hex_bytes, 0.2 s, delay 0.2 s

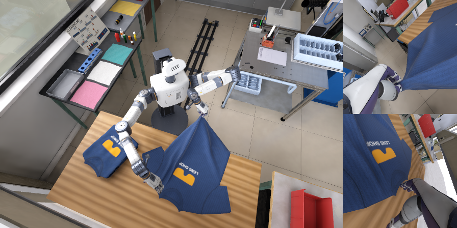R -130 1228 134, -20 94 -27, 95 11 -30, 96, tips 15 -12 123, 21 106 124, 4 106 125, -13 107 122, -28 104 102. L 225 1211 645, 0 100 0, -87 0 50, 0, tips 13 -52 119, 19 -60 126, 3 -57 124, -12 -52 122, -28 -54 109. Base. Camera 1333, -1 88 48, 100 1 0

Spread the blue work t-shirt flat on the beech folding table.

82A8307FB7BA9248C2000800800800800800800800800800800800800800800800800800800800800800FFF800800800800800800800800800800800800800800800800800800
